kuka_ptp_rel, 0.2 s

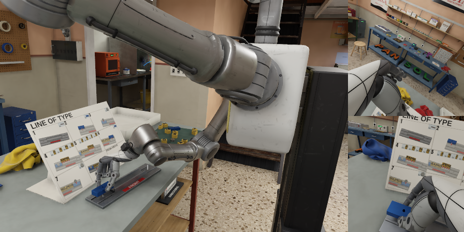R joints 25 4 -60 102 -12 -83 91, 530 125 51, 10 40 -91, 97 -24 0, 13, tips 15 30 134, 17 71 135, 7 48 68, -11 47 60. L joints 97 71 -51 117 -107 78 -49, 583 102 587, 43 -70 -57, -80 -59 11, 104, tips 9 10 133, 25 -112 135, 6 -113 135, -11 -113 131. Torso joints 836. Base. Camera 59 791 542, 30 -91 -27, -94 -33 4

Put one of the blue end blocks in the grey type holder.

R: PTP_REL {A1 -0.26, A2 0.18, A3 -0.05, A4 -0.40, A5 -0.14, A6 0.68, A7 0.11}
R: GRIP(0.0)
